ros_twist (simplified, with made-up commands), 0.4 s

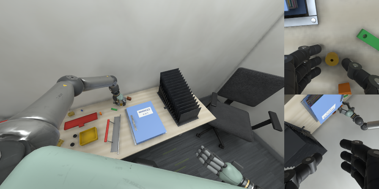R 272 -276 240, 68 69 -26, -41 65 64, 32, tips 0 -26 145, 23 23 147, 0 24 147, -23 24 146. L 613 312 26, 3 -6 -100, -36 93 -6, 35, tips 0 27 145, 23 -26 146, 0 -26 147, -23 -26 146. Base. Head 10 50. Camera 130 13 797, 63 11 -77, 17 -98 0

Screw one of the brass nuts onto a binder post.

right_twist: {linear: {x: 0.000, y: 0.000, z: 0.000}, angular: {x: 0.00, y: 0.00, z: 0.00}}
right_gripper: {position: 0.032}
right_thumb: {thumb_x: 0.000, thumb_y: 0.000, thumb_z: 0.000}
right_index: {index_x: 0.000, index_y: 0.000, index_z: 0.000}
right_middle: {middle_x: 0.000, middle_y: 0.000, middle_z: 0.000}
right_ring: {ring_x: 0.000, ring_y: 0.000, ring_z: 0.000}
left_twist: {linear: {x: 0.000, y: 0.001, z: -0.015}, angular: {x: 0.00, y: 0.00, z: 0.00}}
left_gripper: {position: 0.035}
left_thumb: {thumb_x: 0.000, thumb_y: 0.000, thumb_z: 0.000}
left_index: {index_x: 0.000, index_y: 0.000, index_z: 0.000}
left_middle: {middle_x: 0.000, middle_y: 0.000, middle_z: 0.000}
left_ring: {ring_x: 0.000, ring_y: 0.000, ring_z: 0.000}
cmd_vel: {linear: {x: 0.000, y: 0.000}, angular: {z: 0.000}}
head: {pan: 0.00, tilt: 0.00}
